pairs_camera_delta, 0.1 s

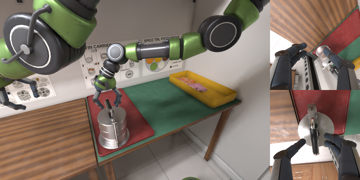R -121 68 590, 4 86 50, 92 -22 31, 50, tips 0 -34 145, 12 32 146, -12 33 147. L -423 40 497, 23 74 64, 41 -66 62, 45, tips 0 32 146, 12 -30 147, -12 -30 147. Base. Camera 570, -4 -86 -50

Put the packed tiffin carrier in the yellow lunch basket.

R: position x=+0 y=+5 z=+3 rotation rx=+0.1 ry=-0.1 rz=+0.1 grip=-1 thumb thumb_x=+0 thumb_y=+0 thumb_z=+0 index index_x=+0 index_y=+0 index_z=+0 middle middle_x=+0 middle_y=+0 middle_z=+0 | L: position x=+0 y=+0 z=+0 grip=+1 thumb thumb_x=+0 thumb_y=+0 thumb_z=+0 index index_x=+0 index_y=+0 index_z=+0 middle middle_x=+0 middle_y=-1 middle_z=+0 | base forward=+0 left=+0 turn_left=+0.0
